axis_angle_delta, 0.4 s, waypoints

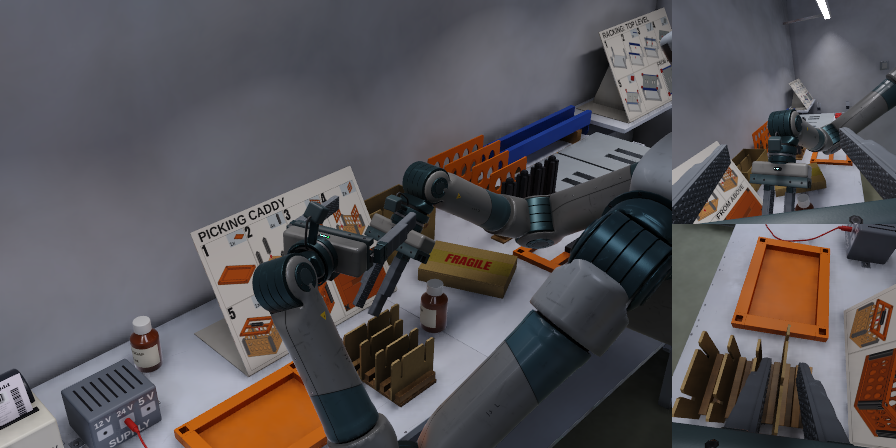R 531 233 136, 5 61 -79, 100 -8 0, 30. L 461 305 391, 23 -97 -7, -97 -23 1, 128. Base. Camera -241 1135 985, 60 -63 -49, -74 -67 -3

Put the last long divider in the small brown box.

right position: 0.0 0.0 -5.4; rotation: -0.06 -0.73 -0.68 0.6
left position: 0.0 0.0 0.0; rotation: 0.38 -0.92 -0.07 0.1
base: 0.0 0.0 0.0
